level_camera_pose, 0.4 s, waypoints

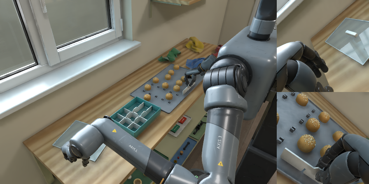R 333 753 1117, 1 100 0, -78 0 63, 0, tips 17 40 123, 24 54 125, 6 54 124, -13 40 64. L -222 633 446, 0 100 0, 77 0 -64, 29, tips 17 -24 123, 26 -70 125, 6 -70 124, -13 -40 67. Base. Camera 801, -1 59 81, 100 1 0
R583688529501600500422500563000t500500500i500500500m500500500r500500500 L445658362500600500577500436029t500500500i500500500m500500500r500500500 B500500500

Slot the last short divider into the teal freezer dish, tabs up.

R578673530500600501422500562000t502518492i499488495m500492496r500500495 L444658362500600500577500436029i500500499
